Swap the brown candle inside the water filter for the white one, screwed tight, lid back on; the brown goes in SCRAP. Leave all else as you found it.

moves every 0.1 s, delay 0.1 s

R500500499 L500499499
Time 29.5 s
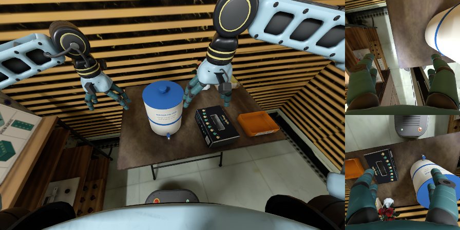C552 R530567316500600500400500498112t519434631i519566631m481566631r481434631e599524286 L442582326500600500600500502112t519566631i519434631m481434631r481566631e388538273

R501497499 L500497499
R501490499e499491501 L500490499e501491501
R501480499e500482500 L501481499e501482501
R500471499e499474500 L501471499e501474501
R500468498e499472500 L501468498e501472501
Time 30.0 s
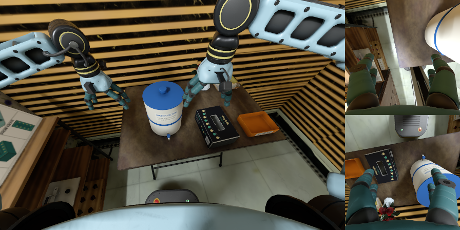C553 R530566316500600500400500498112t519434631i519566631m481566631r481434631e599522286 L442581326500600500600500502112t519566631i519434631m481434631r481566631e388537273

R500469498e499472501 L501469498e501472501
R500470499e499472501 L501470499e501471501
R501473499e500473501 L500473499e501472501
R501480499e501476501 L500479499e500475501
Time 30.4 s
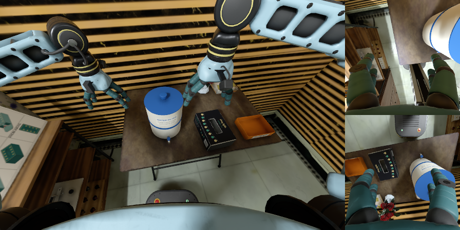C552 R530565316500600500400500498112t519434631i519566631m481566631r481434631e599522286 L442580326500600500600500502112t519566631i519434631m481434631r481566631e389536273

hold
hold
hold
hold
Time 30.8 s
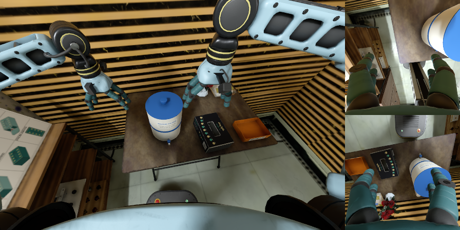C552 R530567316500600500400500498112t519434631i519566631m481566631r481434631e599524287 L442582326500600500600500502112t519566631i519434631m481434631r481566631e388538273

hold
B501499503
B505496513
B512492529
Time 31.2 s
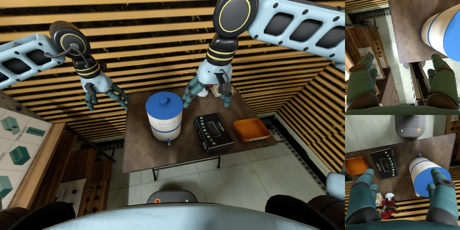C552 R530567316500600500400500498112t519434631i519566631m481566631r481434631e599524287 L442582326500600500600500502112t519566631i519434631m481434631r481566631e388538273

B519487546
B525484559
B529481568
B531480573
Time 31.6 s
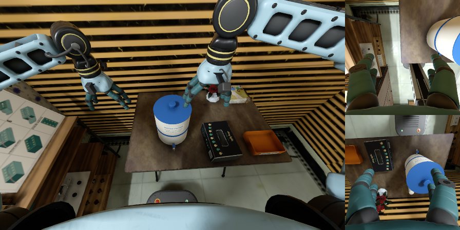C552 R530567317500600500400500498112t519434631i519566631m481566631r481434631e599524287 L442582327500600500600500502112t519566631i519434631m481434631r481566631e388538273

B531480574
B529482570
B526483563
B521486552
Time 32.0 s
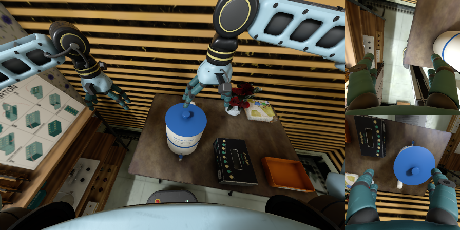C553 R530567316500600500400500498112t519434631i519566631m481566631r481434631e599524286 L442582326500600500600500502112t519566631i519434631m481434631r481566631e388538272

B516490538
B509495520
hold
hold
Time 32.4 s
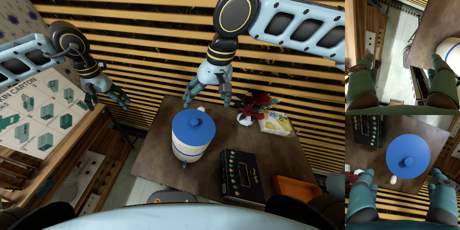C553 R530567316500600500400500498112t519434631i519566631m481566631r481434631e599524285 L442582326500600500600500502112t519566631i519434631m481434631r481566631e388538272

hold
hold
hold
L501500501
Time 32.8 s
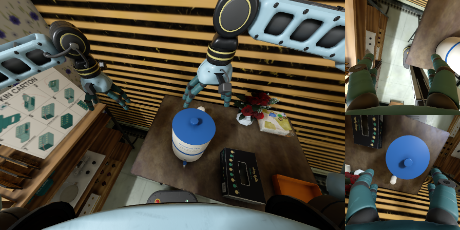C552 R530567316500600500400500498112t519434631i519566631m481566631r481434631e599524287 L442582326500600500600500502112t519566631i519434631m481434631r481566631e388538273

hold
hold
hold
hold
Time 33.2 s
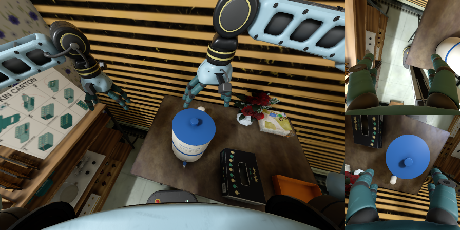C552 R530567316500600500400500498112t519434631i519566631m481566631r481434631e599524286 L442582326500600500600500502112t519566631i519434631m481434631r481566631e388538273

hold
R503500498500505500500t500506500i500494500m500494500r500506500 L506499498t500494500i500506500m500506500r500494500
R507501496500512500500t500512500i500488500m500488500r500512500 L513498497t500488500i500512500m500512500r500488500
R514501493500524500500t500512500 L528496494t500488500i500512500m500512500r500488500
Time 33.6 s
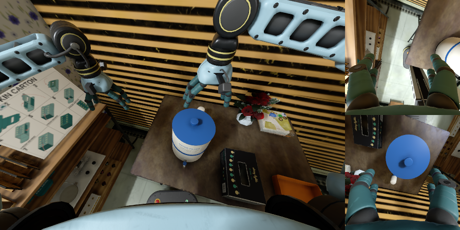C552 R530567316500600500400500502105t519440632i519561632m481561632r481439632e600524286 L443582326500600500600500502105t519560631i519439631m481439631r481561631e389538273

R522502491500537500500t500511500i500489500m500489500r500511500 L542495492t500489500i500511500m500511500r500489500
R530503488500550500500t500511500i500489500m500489500r500511500e523501480 L558493490t500489500i500511500m500511500r500489500
R535504486500559500500t500511500i500489500m500489500r500511500e527502475 L569492489t500489500i500511500m500511500r500489500
R538505485500565500500t500511500i500489500m500489500r500511500e529503471 L576491487t500489500i500511500m500511500r500489500
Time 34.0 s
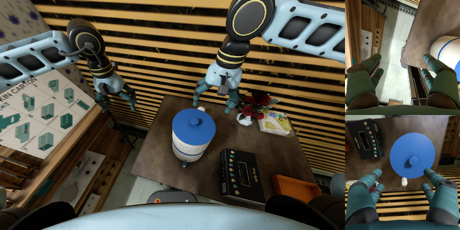C552 R538568313500600500411500546077t519454631i519548632m481548632r481452632e606524280 L458580324500600500600500502077t519546631i519452631m481452631r481548631e396535281

R539505484500568500500t500510500i500490500m500490500r500510500e529506470 L579492486t500489500i500511500m500511500r500489500
R538505484500569500500t500504500i500496500m500496500r500504500e528508469 L580492486t500489500i500511500m500511500r500489500
R538505484500570500500t500503500i500496500m500496500r500504500 L580492486t500488500i500511500m500511500r500489500
R538505484500570500500i500499500m500499500r500501500 L580491486t500495500i500511500m500511500r500489500
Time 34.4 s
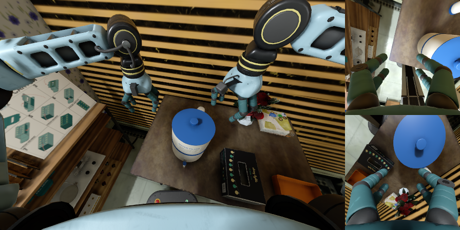C552 R549570309500600501464499593061t519462631i519540632m481540632r481460632e615527271 L482578320499600500600501502052t519533631i519465632m481465632r481536631e412531291

R538505484499570500500t500507499i500490499m500490499r500510499 L580492486t500495500i500505500m500505500r500495500
R538504484499570500500t500501500i500497500m500497500r500503500 L580493486i500505500m500505500r500495500e570489516
R538504484499570500500t500506499i500490499m500490499r500510499 L579496486t500494498i500507498m500507498r500493498e571491510
R537504484500569499500t500498500i500501500m500501500r500499500 L572500487t500499499i500502499m500502499r500498499
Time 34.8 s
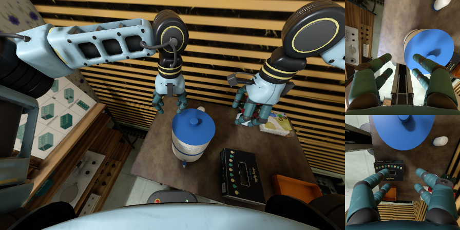C552 R561571304499600500538500593052t519466631i519534631m481534631r481466631e622533260 L507576316499600500600501502039t519527631i519472631m481472631r481528631e433527297

R537505483500569499500t500498500i500502500m500502500r500498500 L562506488i500501500m500501500r500499500
R536505483500569499500 L544510492t500501501
R536505484500569499500 L527512495
R533504485499564499500 L512510498
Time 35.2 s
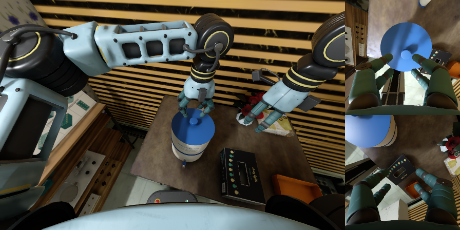C552 R573573299499600501590500543055t519464631i519535631m481535631r481465631e627541250 L523578313499600500600501502038t519527631i519473631m481473631r481527631e448527298

R529503487499557499500 L504506498
R522502490499544500500
R516502493500531500500
R509501495500518499500
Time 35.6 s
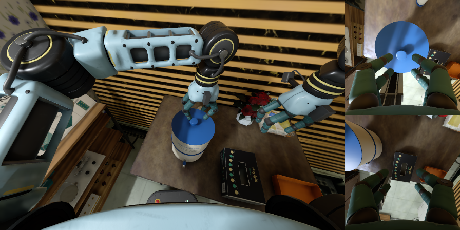C552 R581574296499600500600501491055t519464631i519536631m481536631r481464631e629547243 L524579313500600500600500502038t519527631i519473631m481473631r481527631e449528298

hold
hold
hold
hold
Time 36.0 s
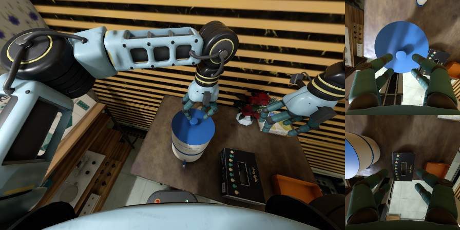C552 R583574296500600500599500484055t519464631i519536631m481536631r481464631e629548243 L524579313500600500600500502038t519527631i519473631m481473631r481527631e449528298

hold
hold
hold
R498499498 L498499498
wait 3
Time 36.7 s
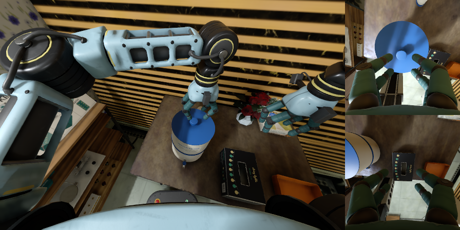C552 R582574295500600500599500484055t519464631i519536631m481536631r481464631e629548243 L524579313500600500600500502038t519527631i519473631m481473631r481527631e449528298

hold
L498503499t500498499i500503499m500503499r500497499
L498508499t500493499i500510498m500510498r500490498
L498517499t500498499i500503499m500503499r500497499
L498525498t500493499i500510498m500510498r500490498
L497531498t500501501i500499501m500499501r500501501
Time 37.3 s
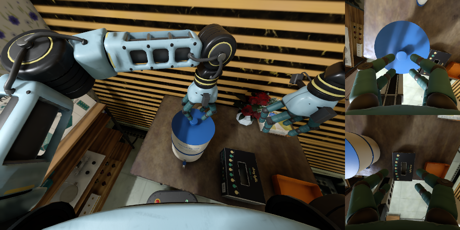C552 R582574295500600500599500484055t519464631i519536631m481536631r481464631e629548243 L524582313500600500600500502028t519523630i519478630m481478630r481522630e449530299

L497533498t500497501i500502501m500502501r500498501
L497527499t500497501i500502501m500502501r500498501
L498520498
L498511499t500495500i500504500m500504500r500496500
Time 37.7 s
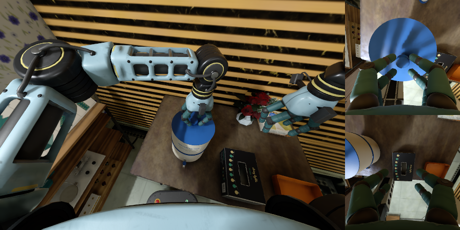C552 R582574295500600500599500484055t519464631i519536631m481536631r481464631e629548243 L523592313500600500600500502022t519519631i519481631m481481631r481519631e448533300

R499499498 L499506498t500495500i500504500m500504500r500496500
Lt500495500i500504500m500504500r500496500
Lt500501500i500504500m500504500r500496500
Li500499500m500504500r500496500
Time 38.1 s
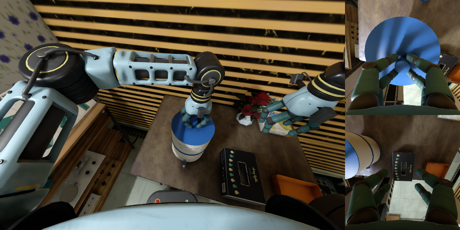C552 R582574295500600500599500484055t519464631i519536631m481536631r481464631e629548242 L523594313500600500600500502013t519514631i519485631m481485631r481515631e448534300

Lt500502500m500504500r500496500
Lm500504500r500501500
Lt500494498i500508498m500506498r500494498
Lt500490497i500515495m500511495r500488495
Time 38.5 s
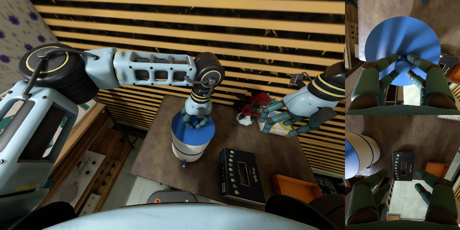C552 R582574295500600500599500484055t519464631i519536631m481536631r481464631e629548243 L523594313500600500600500502016t519516631i519484631m481489631r481513631e448534300

Lt500493498i500511497m500507497r500491497
L499499499t500492497i500512496m500508496r500491496
L499497499t500492496i500514494m500509495r500491495
R498499499 L499495499t500491496m500510495r500490495
